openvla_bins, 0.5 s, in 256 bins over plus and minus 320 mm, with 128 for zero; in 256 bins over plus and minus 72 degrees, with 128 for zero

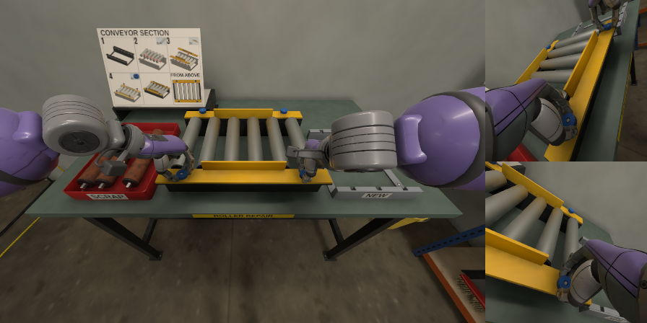R 166 32 429, 0 68 73, 23 -71 66, 19, tips 15 29 124, 24 63 125, 6 64 125, -10 42 56. L -165 31 430, 0 68 73, -67 54 -51, 19, tips 18 -29 123, 24 -64 125, 5 -61 124, -10 -43 55. Base. Head 0 47. Camera 447, 0 -68 -73

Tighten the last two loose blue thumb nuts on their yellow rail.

128 128 128 128 162 165 10 129 128 128 128 128 128 128 128 128 128 128 128 128 128 128 129 162 165 0 127 128 128 128 128 128 128 127 128 128 128 128 128 128 128 128 128
